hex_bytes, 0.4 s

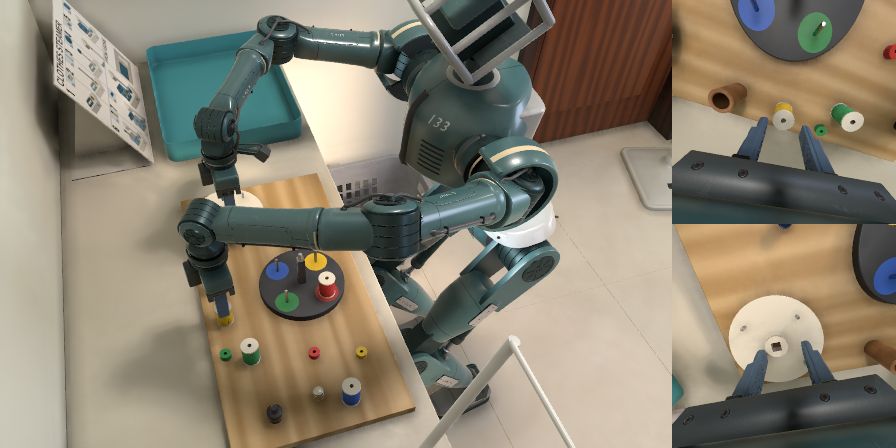R -225 963 943, 0 100 -1, 32 -1 -95, 48. L -213 957 692, 0 100 0, 39 0 -92, 44. Base. Camera 1045, 0 74 68, 100 0 0

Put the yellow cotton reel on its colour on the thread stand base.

7BA78385980080080090A7FB7FF7FF80080080098A800800800
